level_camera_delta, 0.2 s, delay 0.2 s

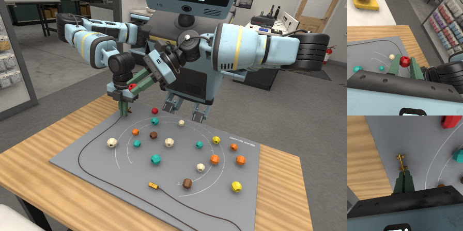R -156 451 651, 0 100 -1, 94 0 -35, 4. L -93 266 526, -76 60 -27, -49 -25 84, 26. Base. Camera 475, 6 56 83, 99 -11 0

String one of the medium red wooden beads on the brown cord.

R497460496488539479496 L500500501500500500475 B500500500
